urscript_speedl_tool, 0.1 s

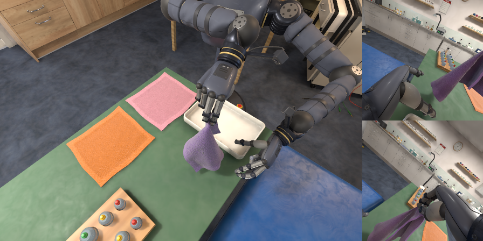R 77 387 267, -19 93 -33, -46 -38 -80, 0, tips 18 50 121, 24 56 126, 6 54 125, -10 43 56, -22 42 51. L 192 576 237, -85 51 10, 12 0 99, 96, tips 15 9 124, 23 -100 126, 6 -103 125, -10 -40 66, -22 -39 60. Base. Camera 679, 0 83 56, 100 0 0

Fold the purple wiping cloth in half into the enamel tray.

speedl(in_tool([0.000, 0.000, 0.000, 0.00, 0.00, 0.00]), a=5) # right
rq_move(255) # right
set_thumb([0.000, 0.000, 0.000]) # right
set_index([0.000, 0.000, 0.000]) # right
set_middle([0.000, 0.000, 0.000]) # right
set_ring([0.000, 0.000, 0.000]) # right
set_little([0.000, 0.000, 0.000]) # right
speedl(in_tool([0.045, 0.012, 0.075, 0.00, 0.00, 0.00]), a=5) # left
rq_move(2) # left
set_thumb([0.000, 0.000, 0.000]) # left
set_index([0.000, 0.000, 0.000]) # left
set_middle([0.000, 0.000, 0.000]) # left
set_ring([0.000, 0.000, 0.000]) # left
set_little([0.000, 0.000, 0.000]) # left
set_base([0.000, 0.000, 0.00])
